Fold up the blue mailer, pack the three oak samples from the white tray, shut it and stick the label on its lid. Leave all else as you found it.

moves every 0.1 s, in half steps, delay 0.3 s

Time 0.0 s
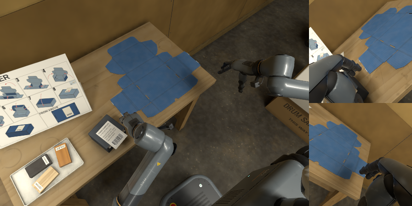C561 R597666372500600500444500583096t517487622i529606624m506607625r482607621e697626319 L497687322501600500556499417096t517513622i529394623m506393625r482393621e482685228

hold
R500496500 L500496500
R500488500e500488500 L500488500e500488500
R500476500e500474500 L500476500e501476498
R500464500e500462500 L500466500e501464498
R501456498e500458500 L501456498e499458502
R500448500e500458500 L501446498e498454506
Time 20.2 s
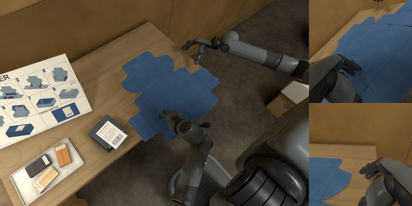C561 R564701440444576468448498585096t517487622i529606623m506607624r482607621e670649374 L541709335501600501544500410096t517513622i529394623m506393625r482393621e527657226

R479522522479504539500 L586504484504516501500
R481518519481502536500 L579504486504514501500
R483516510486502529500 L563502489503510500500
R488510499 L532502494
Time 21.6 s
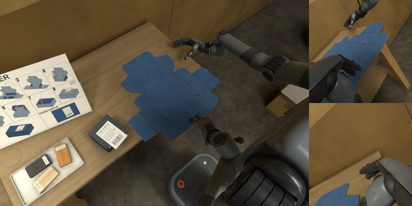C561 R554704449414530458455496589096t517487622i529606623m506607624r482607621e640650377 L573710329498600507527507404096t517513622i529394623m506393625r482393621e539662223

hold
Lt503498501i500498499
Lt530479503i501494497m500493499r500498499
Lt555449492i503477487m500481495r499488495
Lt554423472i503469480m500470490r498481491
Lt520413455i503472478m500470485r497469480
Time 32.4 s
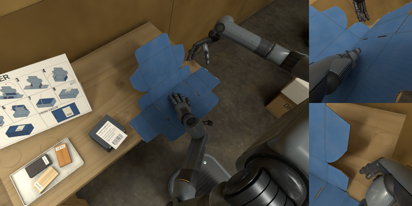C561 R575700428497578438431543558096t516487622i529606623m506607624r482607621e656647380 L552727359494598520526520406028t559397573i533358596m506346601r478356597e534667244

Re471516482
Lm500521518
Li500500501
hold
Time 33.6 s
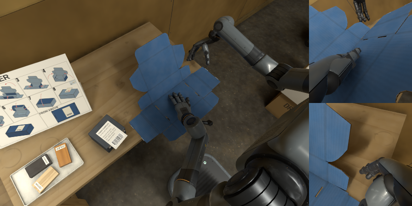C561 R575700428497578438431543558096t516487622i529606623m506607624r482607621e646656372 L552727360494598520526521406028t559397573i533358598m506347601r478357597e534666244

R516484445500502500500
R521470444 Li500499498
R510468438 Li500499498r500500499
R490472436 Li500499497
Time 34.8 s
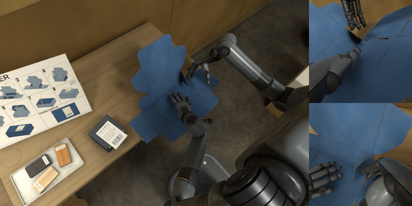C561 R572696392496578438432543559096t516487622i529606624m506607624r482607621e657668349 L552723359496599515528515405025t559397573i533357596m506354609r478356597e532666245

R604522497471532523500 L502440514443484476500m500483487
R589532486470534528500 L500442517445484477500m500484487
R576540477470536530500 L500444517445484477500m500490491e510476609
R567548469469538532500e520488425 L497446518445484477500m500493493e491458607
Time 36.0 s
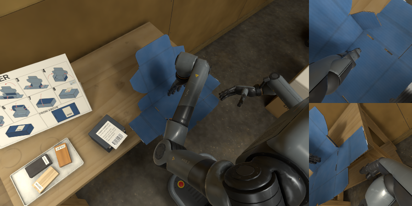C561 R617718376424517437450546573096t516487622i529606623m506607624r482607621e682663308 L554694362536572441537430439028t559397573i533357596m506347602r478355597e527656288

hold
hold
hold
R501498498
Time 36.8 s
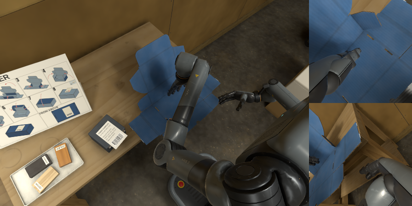C561 R618722374421512440451546574096t516487622i529606623m506607624r482607621e682663308 L554694362536572441538431439028t559397573i533357596m506347602r478355597e527656288

Lt503502501i500502502
Lt517517511i499509510m500506506r500502502
Lt521545529i497522520m500519515r501509509
Lt501573543i496530522m500535520r502521517
Lt459588539i498522514m500532515r503525517
Lt441573521i498515508m500522508r502518511
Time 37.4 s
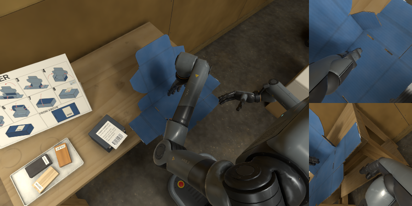C561 R618722374421512440451546574096t516487622i529606623m506607624r482607621e682663308 L554694362536572441538431439030t564401576i533360600m506349603r478356598e527656288

Lt458540504m500513502r502516507
Lt482519497r501511504
Lt490508497i500502501m500503500
Lr500503501
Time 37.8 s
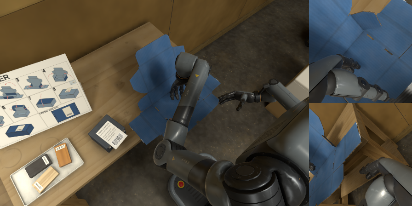C561 R618722374421512440451546574096t516487622i529606623m506607624r482607621e682663308 L554694362536572441538431439089t541494625i530389621m506386624r481382617e527656288

hold
Lt499501500
hold
hold
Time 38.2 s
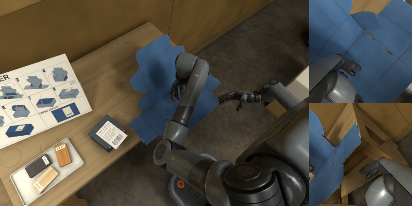C561 R618722374421512440451546574096t516487622i529606623m506607624r482607621e682663308 L554694362536572441538431439096t518512622i529394623m506393625r482392621e527656288

hold
R463500463e509490477 L500526497e484494495
R425500423e513482455 L499552494e480494490
R408500406e514478453 L496562492
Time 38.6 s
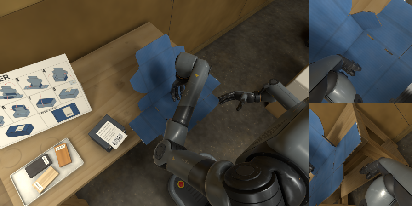C561 R618722374421512440451546574096t516487622i529606623m506607624r482607621e682663308 L554694362536572441538431439096t517513622i529394623m506393625r482393621e527656288

R408498408e514478463 L496556492
R415496413e511482471 L499536494
R421492422e499488467
R432480438501498496500 L502516494i500497499m500496499
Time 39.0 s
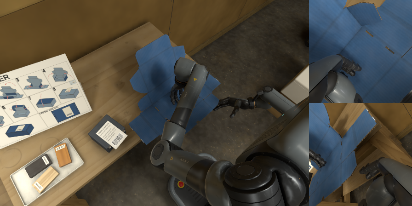C561 R605722361421512440451546574096t516487622i529606623m506607624r482607621e685660301 L554703361536572441537430439096t517513622i529394623m506393625r482393621e525656286

R443464456503494492500 Li500496498m500495499
R464450479508490489500 Lm500494499
R480440497512484484500 Li501494498m500493499
R483436513515480479500 Li501493497m500492499r500498500
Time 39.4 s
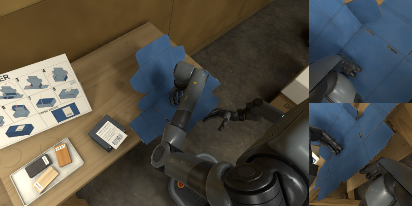C561 R588720344422513439451547574096t516487622i529606623m506607624r482607621e685657294 L553706362536574443539433437096t517513622i529397625m506397625r482394621e525656285

R479440522519480474500e497510520 Li501492497m500491499
R474448528520480473500 Lm500491499
R471456536520480473500e470532538 Li501492497m500490499r500498499
R468464541521480471500e462540549 Li501492497m500490499
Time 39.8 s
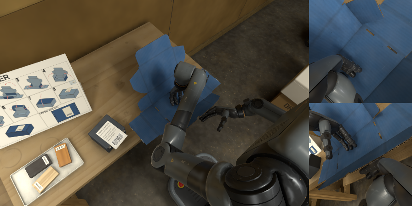C561 R583709341430527433449547572096t516487622i529606624m506607624r482607621e688655294 L553706361535574443539433437096t517513622i529397625m506397625r482394621e525656285

R468472541520482473500 L501516496495500496500i501492497m500489499
R476482530513488485500m500501500 L503520490505500504500i501492496m500489498r500500501
L506524485516500509500i501491496m500488498r500501500
R498500506503498500500m500503499 L509526481521500513500r500501500
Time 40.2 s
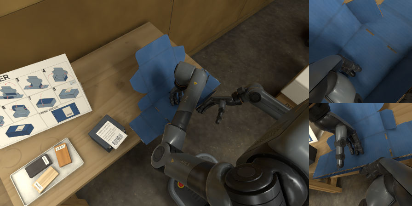C561 R578700347448549431449547572096t516487622i529605624m506606625r482607621e682661301 L554706361535574443539433437096t517513622i529396624m506396625r482392621e525656285

R505502504 L509526481519500511500m500486498
R535504506501498498500m500503499 L505524486511500505500i500498499
R568506512502496497500 Li500502501m500485498
R575506520506490495500m500503499 Li500502501
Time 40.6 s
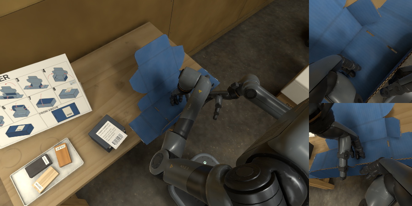C561 R576698350454556431449547572096t516487622i529606623m506605625r482607621e680664307 L554707360528584453544446429096t517513622i529392623m506396625r482393621e524658278

R563506526509484491500 Lm500484497
R548506530511478488500m500500501
R537504534512474487500m500499501 Lm500484497
R534502535513474485500m500498500 Lt500498501m500483497
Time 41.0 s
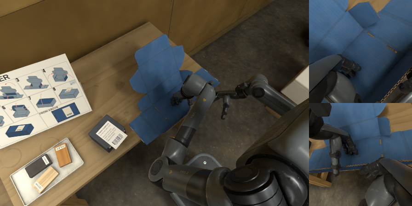C561 R587698352457559432448546572096t516487622i529606623m506608624r482607621e687660306 L555708359524588460546453425096t517514622i529393623m506396625r482393621e524659274

R534502535515474486500m500499500
R534502535514474488500 Lt499497501
R533502536512476487500 Lm500482496
R533508546511482488500 Lt499496501m500482496
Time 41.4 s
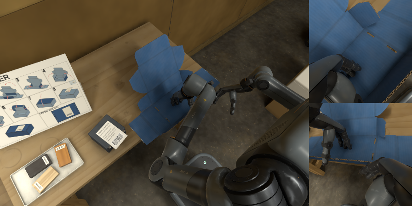C561 R597699358475569432440544567096t516487622i529606623m506608625r482607621e692658316 L555708359524588460546453425096t517515621i529393623m506395625r482393621e524659274

R531512552508486493500 Lm500481496
R517508537
R505504516501498498500 Lt500497501m500481496
Lm500480496
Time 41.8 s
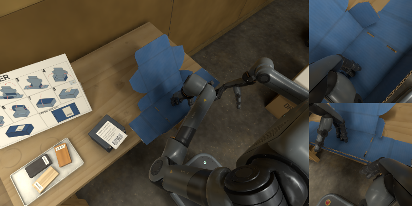C561 R605700365493577437433543560096t516487622i529606623m506607625r482607621e696656325 L555708359524588460547453425096t517514622i529393623m506395625r482393621e524659274

hold
hold
Lm500480495
R495502506e494506498
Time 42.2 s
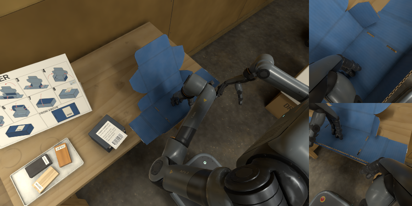C561 R608701370496578438432543559096t516487622i529606623m506607625r482607621e696655328 L555708359524589460547453425096t517513622i529393623m506395625r482393621e524659274

R494504508 Lm500479495
hold
hold
hold
Lm500478494
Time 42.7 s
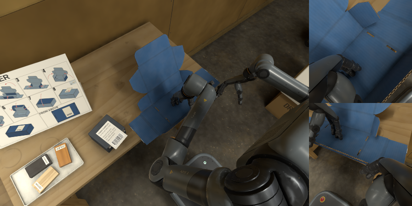C561 R608701370496578438432543559096t516487622i529606623m506607625r482607621e695656328 L555708359524589460547453425096t517513622i529393623m506394625r482393621e524659274

Lt500498500
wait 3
Lt500498501m500477494
Lt500497500
Lm500477493
Lt501496501
Lt501496501m500477493
Lt500497501
hold
Lm500477493
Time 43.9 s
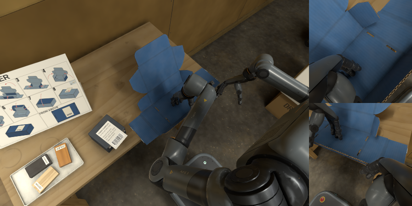C561 R608701370496578438432543559096t516487622i529606623m506607625r482607621e695656328 L555708359524589460547453425096t517510622i529393623m506394625r482393621e524659274

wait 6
R486500527
R473496547498498499500 Lm500476493
R456488550 L496520502m500477493
R443482540
R431482519
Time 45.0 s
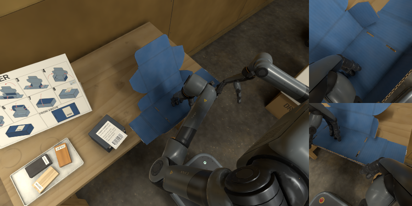C561 R606701373496578438431543559096t516487622i529606624m506607625r482607621e694657330 L555708358524588460547453425096t517510622i529393623m506393624r482393621e524659274

R428486497
R433494473
R443502459i500502499
R458510442
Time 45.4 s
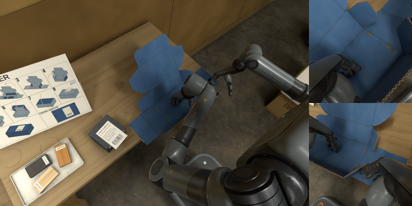C561 R594697379497578437431544558096t516487622i529605624m506607625r482607621e686660341 L555708359524588460547453425096t517509622i529393623m506392624r482393621e524659274

R470514446i500502499 L494520501m500478494
R475512497 L490520507
R478506558i500504499 L484520515
R493502591 L476520522m500478494
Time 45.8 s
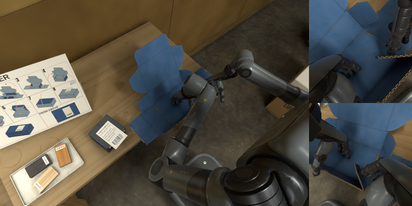C561 R584697368497578438431544558096t516487622i529604624m506607625r482607621e680663341 L555708359524588460547453425096t518510622i529393623m506392624r482393621e524659274

R516502591i500504498 L476520522
R542502575i500500501 L482520511
R562498558499502502500
R572500540495506504500
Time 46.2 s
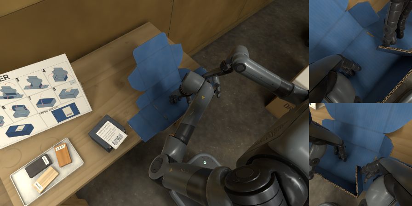C561 R582698379497578437431544558096t516487622i529607623m506607625r482607621e676664346 L553708362524588460546453425096t518510622i529393623m506393625r482393621e523659276

R569504528491510506500e534494470
R559508514487514508500 L493520500m500477493
R552510503483520510500
R551512498479522512500
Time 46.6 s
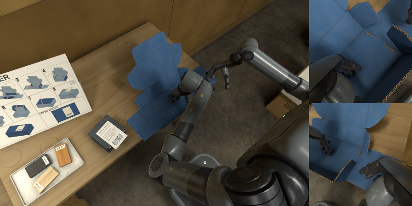C561 R596698390493576436432544559096t516487622i529606624m506607625r482607621e681660348 L552708363524588460546453424096t518510622i529393623m506393625r482393621e523658277

R550512497477522511500
R551512498477524511500 Lt499497500
R546512499480522510500
R527508500488512506500
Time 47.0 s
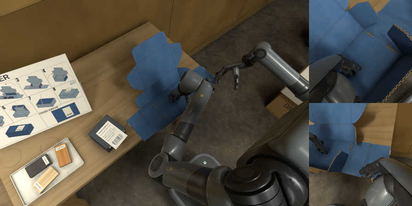C561 R608699389477566429437546563096t516487622i529605624m506607625r482607621e687660338 L552708363524588460546453425096t518510622i529393623m506393625r482393621e523658277

R506504502496504502500
Lt499499501
hold
hold
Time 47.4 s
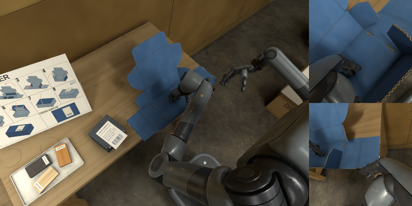C561 R615700388464556425442549565096t516487622i529605624m506607625r482607621e691659330 L552708363524588460546453425096t517508622i529393623m506393625r482393621e523658277

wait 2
Lt500497500
hold
Lm500477492
hold
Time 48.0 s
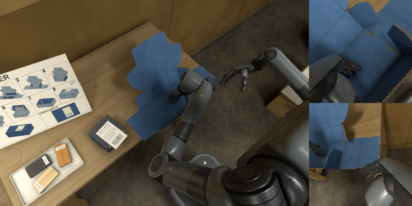C561 R615700388464556426442549565096t516487622i529605624m506607625r482607621e691659330 L552708363524588460546453425096t517510622i529393623m506393625r482393621e523658277

hold
Lt500498501m500477493
hold
hold
hold
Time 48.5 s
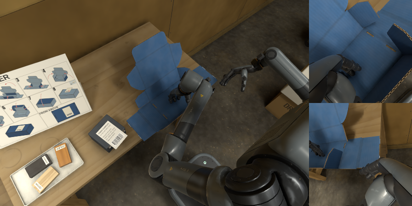C561 R615700388464556426442549565096t516487622i529605624m506607625r482607621e691659330 L552708363525588460546453425096t517509622i529393623m506393624r482393621e523658277

hold
Lm500477494
hold
hold
Lm500478494
hold
Lt500498500
hold
Lt500497500
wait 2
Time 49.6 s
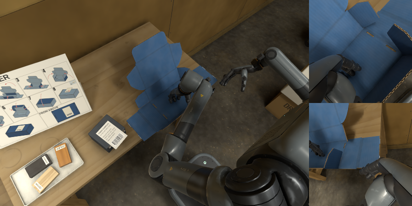C561 R615700388464556426442549565096t516487622i529605624m506607625r482607621e691659330 L552708363525588460546453425096t518510622i529393623m506393624r482393621e523658277

hold
hold
hold
Lm500478494
hold
hold
Lt499498501
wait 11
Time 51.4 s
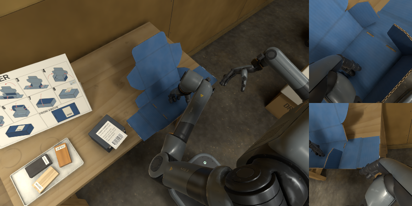C561 R615700388464556426442549565096t516487622i529605624m506607625r482607621e691659330 L552708363524588460546453425096t517509622i529393623m506393624r482393621e523658278

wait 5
Lt500498500
hold
hold
R495506504497502500500 Lt500496501i500503501m500483496r500502500
R493516500491510509500 L490520503492500494500m500481495
R489528492485520517500 L489520505488500493500t500494502i500504501m500485496r500504500
R489534487483524520500 L489520505486500492500m500484497
R488534486483524520500 L489520505487498491500t499492503i500504501m500487498r500505500
R485534487480526520500 L490522503489498492500i500503500m500487498r500503500
R486534485480526520500 L490522503488498493500t500493502i500503500m500493499r500502500
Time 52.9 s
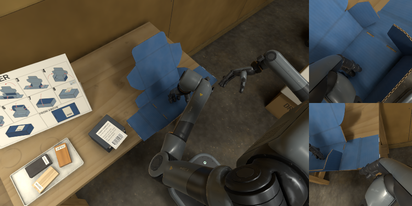C561 R614702387455549425444549566096t516487622i529605624m506607625r482607621e689661326 L552708363525587458545451425096t517509622i529397624m506395624r482396621e523658279

R486536485483526520500 L492522504488500493500t500495502i500502500m500502500r500503500
R482536487483524520500 L490522503488500493500t501491502r500505500
R472540487481522519500 Lt501479504i500506501m500502501
R464542489484522515500e484504488 L496520495t501471505i499509501m500503500
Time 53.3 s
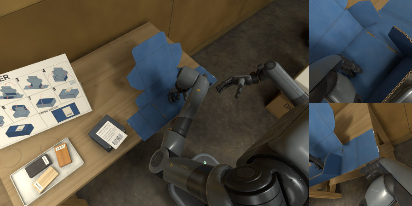C561 R611708383435531430449550570096t516487622i529605624m506607625r482607621e684663317 L551708365528585455544447428094t516511622i528402625m506398624r483400621e524657281

R460532501490516510500e490504503 Lt501478505i500505501m500501500
R462518512494510505500e486508512 Li500501500m500498500
R473508513e486508509 Lt501493502i501495500m500496501
Lt501494501i501494499
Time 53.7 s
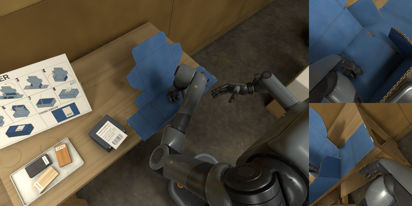C561 R605716381421512440454552572096t516487622i529605624m506607625r482607621e679665312 L550708366530582452543443429083t516506624i528408626m506404624r483405621e524656283

R498502503
Lm500495500
hold
Lt500493502i501495500
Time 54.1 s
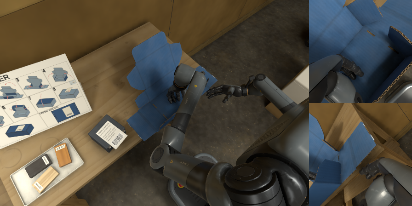C561 R600718382418509443455553572096t516487622i529605624m506607625r482607621e677666313 L550708366530582451542442430083t516507624i527410627m506405625r483405621e524656284

R500502500 Lt500492502i501496500
Lt500492502
Lt500492502i501495499
hold
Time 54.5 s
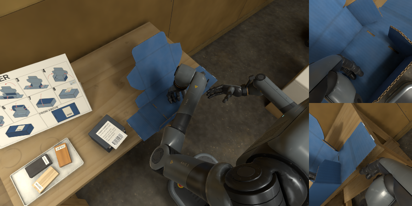C561 R600718382418509443455553572096t516487622i529605624m506607625r482607621e677666313 L550708365530582451543443430083t516507623i527410627m506405624r483405621e524656283

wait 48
R494486505500498500500
R489472509501496498500
R490462510506492495500
R493458510510486493500
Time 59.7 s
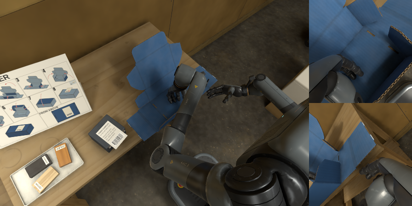C561 R600718382418509443455553572096t516487622i529605624m506607625r482607621e677666313 L550708365530582451543443430085t516508623i528410626m506405624r483405621e524656283

R491458513514478491500
R485462517515474489500
R478466526517472490500
R469472532518470493500i500502499
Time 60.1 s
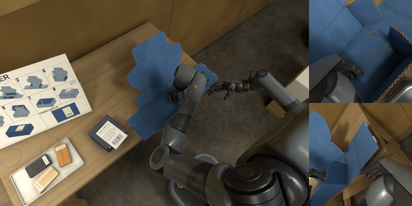C561 R599711383422514439453551572096t516487622i529605624m506607625r482607621e680665315 L550708365530582451543443430085t516508623i528410626m506405624r483405621e524656283

R465478538516470495500i500502499
R463480545515470496500i500503499
R460484552514468498500r499506498
R458486554511468498500i500505498
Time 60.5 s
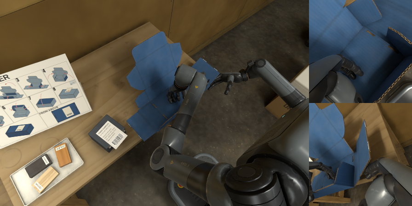C561 R596704387438528427442547567096t516487622i529605624m506607625r482605622e681665327 L551708365530582452543443430086t517509623i528409626m506404624r483405621e524656283

R458488554507474498500
R458490551502486494500
R453496545493502490500r500499500
R450502538487512488500
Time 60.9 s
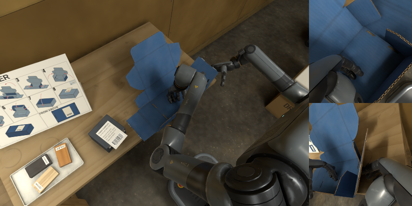C561 R589700396457537418429543556096t516487622i529607623m506607625r482607621e674664346 L550708365530582452543443430085t517509623i528410626m506405624r483405621e524656283

R466504522491510491500
R486502509
R496502502t502500501i500501500
R499502502500502500500
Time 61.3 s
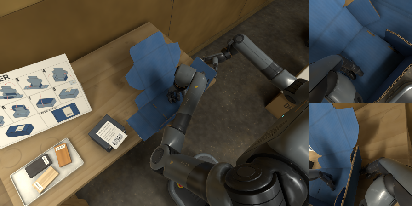C561 R580699406461535415431550552096t516487621i529606623m506607625r482607621e665662359 L550708365530582452543443430085t517509623i528410626m506405624r483405621e524656283

Ri500499500
R495502504498502499500t502501500i500499500
R475502514492512497500
R457500525486524495500
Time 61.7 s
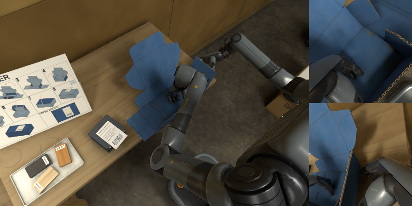C561 R578699407460535416432551553096t516487622i529607623m506607625r482607621e664662359 L550708365530582452543443430085t516509623i527410626m506405624r483405621e524656283

R446498530483530493500
R444500529481528491500
R440500525481522491500
R436502523482514494500t501501500
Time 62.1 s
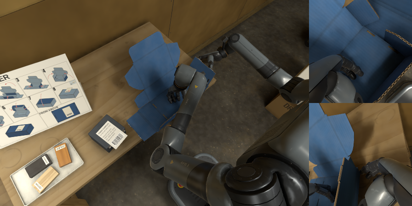C561 R574698410453532418438555556096t517487621i529606623m506607625r482606621e661662360 L550708365530582452543443430085t516509623i528410626m506405624r483405621e524656283

R437502518485500497500t501502500
R443504510488490499500t501502500
R452504502492478501500t501503501
R459504495496470502500t501504501
